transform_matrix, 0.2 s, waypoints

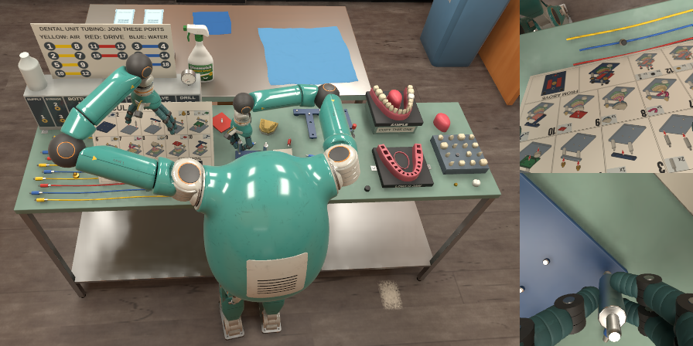R 364 23 64, 3 1 -100, 77 64 3, 7, tips 0 -12 144, 12 11 146, -12 12 146. L 290 328 306, -1 0 -100, 35 94 0, 126, tips 0 75 145, 12 -74 147, -12 -74 147. Base. Camera -715 210 1387, 57 -15 -81, -17 -98 6
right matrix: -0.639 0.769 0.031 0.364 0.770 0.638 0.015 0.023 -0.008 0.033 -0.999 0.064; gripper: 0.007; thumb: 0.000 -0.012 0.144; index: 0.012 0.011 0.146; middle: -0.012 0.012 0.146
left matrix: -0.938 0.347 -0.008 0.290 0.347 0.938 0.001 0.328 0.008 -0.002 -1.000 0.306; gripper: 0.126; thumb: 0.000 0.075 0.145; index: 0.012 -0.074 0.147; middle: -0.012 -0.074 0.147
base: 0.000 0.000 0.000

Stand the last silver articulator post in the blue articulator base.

right matrix: -0.663 0.748 0.030 0.364 0.748 0.663 0.017 0.024 -0.007 0.034 -0.999 0.060; gripper: 0.000; thumb: 0.000 0.000 0.139; index: 0.012 0.002 0.142; middle: -0.012 0.002 0.142
